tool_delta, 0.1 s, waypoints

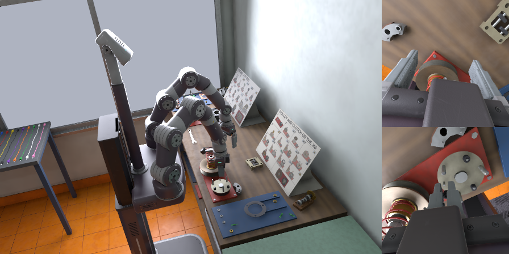R 37 1089 1267, 0 100 -1, -13 -1 -99, 11. L 91 1048 1481, 1 100 0, 67 -1 -74, 94. Base. Camera 1188, -6 53 85, 99 11 0

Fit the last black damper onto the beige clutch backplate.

R499495521501500495489 L500500500500500500500 B500499500
